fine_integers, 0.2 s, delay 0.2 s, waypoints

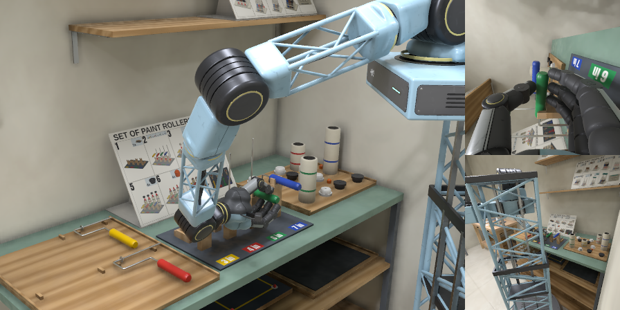R 399 -240 119, -70 -71 -7, 4 6 -100, 21, tips 0 -24 175, 30 19 178, 0 20 178, -30 20 178. Base. Camera 507 1262 750, 0 -95 -32, -100 0 1
39888,-23998,11936,-7431,-18322,17031,2108,0,-2410,17546,3034,1853,17762,0,2028,17815,-3034,1975,17765,0,0,0

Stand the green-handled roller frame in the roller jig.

39871,-24011,11853,-7592,-18299,17074,3591,0,-3237,17513,3034,2855,17767,0,2988,17821,-3034,2826,17769,3,0,1
